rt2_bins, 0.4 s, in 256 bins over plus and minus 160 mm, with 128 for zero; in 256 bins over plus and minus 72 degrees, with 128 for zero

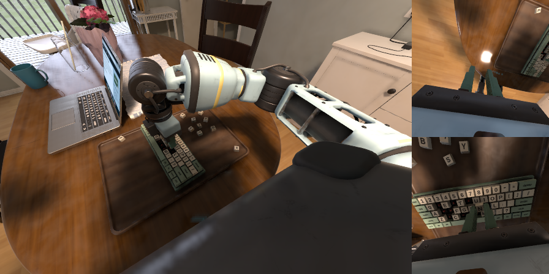R 493 -60 67, -1 -1 -100, -98 -19 1, 17. L 406 263 259, -1 0 -100, 12 -99 -1, 25. Base. Camera 212 -36 428, 53 -29 -79, -48 -88 0

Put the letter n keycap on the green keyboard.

0 133 147 125 128 128 122 231 128 128 128 128 128 128 196 128 128 128
